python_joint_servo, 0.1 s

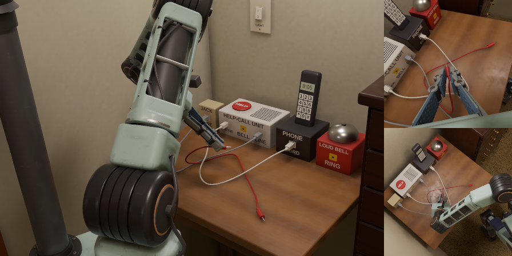R joints -41 48 37 94 112 -77 137, 386 405 107, 53 -31 -79, -50 -87 1, 11. Torso joints 328. Camera -122 -553 707, 37 81 -46, 89 -45 -7
arm.servo_j([-0.720, 0.831, 0.653, 1.637, 1.962, -1.336, 2.397])
arm.gripper.move(0.011)
torso.move(0.328)

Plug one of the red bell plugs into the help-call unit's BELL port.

arm.servo_j([-0.700, 0.816, 0.659, 1.678, 1.874, -1.245, 2.310])
arm.gripper.move(0.000)
